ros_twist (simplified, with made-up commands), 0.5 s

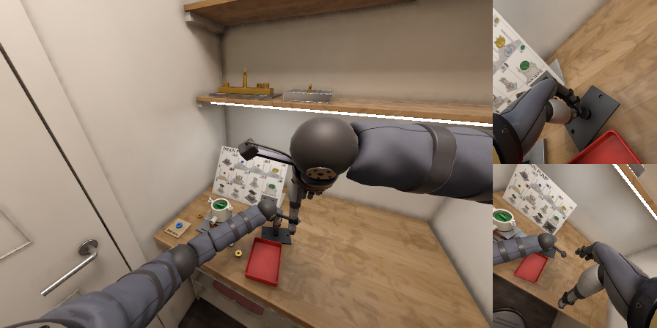R 438 35 383, 0 0 -100, 100 0 0, 96, tips 15 -12 123, 21 106 124, 4 106 125, -13 107 122, -28 104 102. L 669 106 40, 0 -1 -100, -100 8 0, 0, tips 15 -42 124, 24 -53 125, 6 -52 126, -10 -40 66, -21 -39 60. Base. Camera 133 34 653, 82 33 -48, 38 -93 0

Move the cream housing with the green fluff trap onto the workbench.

right_twist: {linear: {x: 0.000, y: 0.000, z: 0.000}, angular: {x: 0.00, y: 0.00, z: 0.00}}
right_gripper: {position: 0.096}
right_thumb: {thumb_x: 0.000, thumb_y: 0.000, thumb_z: 0.000}
right_index: {index_x: 0.000, index_y: 0.000, index_z: 0.000}
right_middle: {middle_x: 0.000, middle_y: 0.000, middle_z: 0.000}
right_ring: {ring_x: 0.000, ring_y: 0.000, ring_z: 0.000}
right_little: {little_x: 0.000, little_y: 0.000, little_z: 0.000}
left_twist: {linear: {x: -0.014, y: 0.052, z: 0.088}, angular: {x: 0.00, y: 0.00, z: 0.00}}
left_gripper: {position: 0.096}
left_thumb: {thumb_x: -0.001, thumb_y: 0.111, thumb_z: 0.001}
left_index: {index_x: 0.002, index_y: -0.105, index_z: 0.000}
left_middle: {middle_x: 0.001, middle_y: -0.105, middle_z: 0.003}
left_ring: {ring_x: 0.000, ring_y: 0.000, ring_z: 0.000}
left_little: {little_x: -0.001, little_y: 0.000, little_z: 0.000}
cmd_vel: {linear: {x: 0.000, y: 0.000}, angular: {z: 0.000}}
